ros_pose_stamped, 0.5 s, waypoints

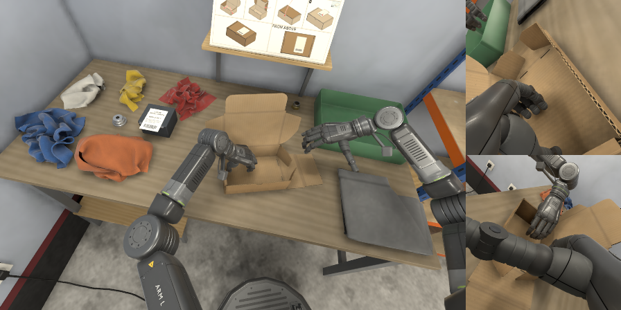R 582 -183 137, 10 22 -97, 12 97 23, 71, tips 123 3 32, 22 87 126, 3 90 125, -13 87 121, -32 104 102. L 599 83 33, 12 3 -99, 2 100 4, 57, tips 15 -11 125, 21 -82 125, 4 -83 125, -12 -83 121, -28 -85 109. Base. Camera 211 214 734, 54 -14 -83, -16 -99 6
right_pose: {position: {x: 0.5821, y: -0.1829, z: 0.1372}, orientation: {x: 0.064, y: 0.991, z: 0.114, w: 0.041}}
right_gripper: {position: 0.0709}
right_thumb: {thumb_x: 0.1225, thumb_y: 0.0029, thumb_z: 0.0320}
right_index: {index_x: 0.0224, index_y: 0.0873, index_z: 0.1256}
right_middle: {middle_x: 0.0032, middle_y: 0.0904, middle_z: 0.1253}
right_ring: {ring_x: -0.0126, ring_y: 0.0871, ring_z: 0.1215}
right_little: {little_x: -0.0325, little_y: 0.1038, little_z: 0.1025}
left_pose: {position: {x: 0.5995, y: 0.0825, z: 0.0334}, orientation: {x: 0.012, y: 0.998, z: 0.017, w: 0.060}}
left_gripper: {position: 0.0567}
left_thumb: {thumb_x: 0.0149, thumb_y: -0.0107, thumb_z: 0.1245}
left_index: {index_x: 0.0212, index_y: -0.0820, index_z: 0.1253}
left_middle: {middle_x: 0.0041, middle_y: -0.0829, middle_z: 0.1253}
left_ring: {ring_x: -0.0123, ring_y: -0.0830, ring_z: 0.1214}
left_little: {little_x: -0.0276, little_y: -0.0846, little_z: 0.1093}
base: {forward: 0.0000, left: 0.0000, turn_left: 0.000}

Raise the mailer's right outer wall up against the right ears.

right_pose: {position: {x: 0.5722, y: -0.2089, z: 0.1422}, orientation: {x: 0.060, y: 0.994, z: 0.085, w: 0.032}}
right_gripper: {position: 0.0711}
right_thumb: {thumb_x: 0.1222, thumb_y: 0.0009, thumb_z: 0.0308}
right_index: {index_x: 0.0224, index_y: 0.0871, index_z: 0.1256}
right_middle: {middle_x: 0.0033, middle_y: 0.0894, middle_z: 0.1253}
right_ring: {ring_x: -0.0125, ring_y: 0.0872, ring_z: 0.1214}
right_little: {little_x: -0.0331, little_y: 0.1039, little_z: 0.1025}
left_pose: {position: {x: 0.5986, y: 0.0825, z: 0.0105}, orientation: {x: 0.012, y: 0.998, z: 0.017, w: 0.062}}
left_gripper: {position: 0.0565}
left_thumb: {thumb_x: 0.0148, thumb_y: -0.0107, thumb_z: 0.1245}
left_index: {index_x: 0.0211, index_y: -0.0824, index_z: 0.1255}
left_middle: {middle_x: 0.0040, middle_y: -0.0828, middle_z: 0.1252}
left_ring: {ring_x: -0.0123, ring_y: -0.0831, ring_z: 0.1214}
left_little: {little_x: -0.0277, little_y: -0.0847, little_z: 0.1093}
